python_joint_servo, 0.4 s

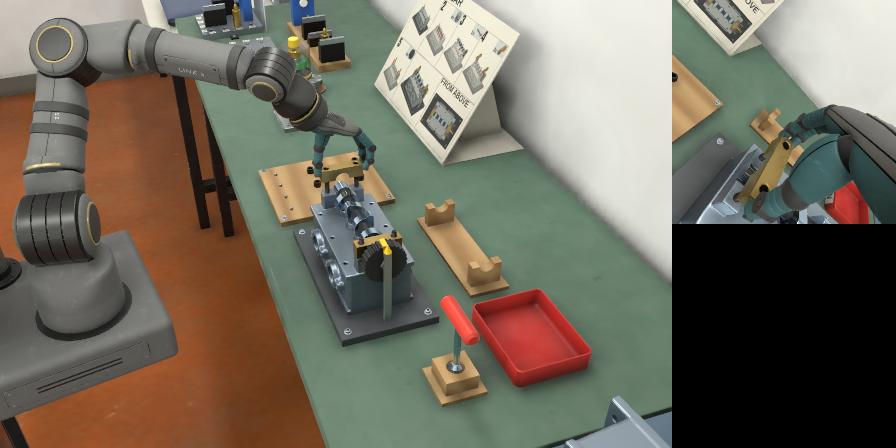R joints 110 -43 81 110 66 50 -40, 511 -37 161, 0 1 -100, 98 -18 0, 67, tips 13 -1 105, 20 79 106, 5 79 105. Torso joints 515. Base. Camera 54 -957 784, 35 73 -59, 89 -46 -4
arm.servo_j([1.926, -0.743, 1.422, 1.924, 1.159, 0.878, -0.702])
arm.gripper.move(0.067)
arm.move_thumb(0.013, -0.001, 0.105)
arm.move_index(0.020, 0.079, 0.106)
arm.move_middle(0.005, 0.079, 0.105)
torso.move(0.515)
base.move(0.000, 0.000, 0.000)

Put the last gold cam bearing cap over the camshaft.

arm.servo_j([1.945, -0.741, 1.490, 1.972, 1.212, 0.808, -0.753])
arm.gripper.move(0.052)
arm.move_thumb(0.013, 0.016, 0.105)
arm.move_index(0.020, 0.071, 0.106)
arm.move_middle(0.005, 0.070, 0.105)
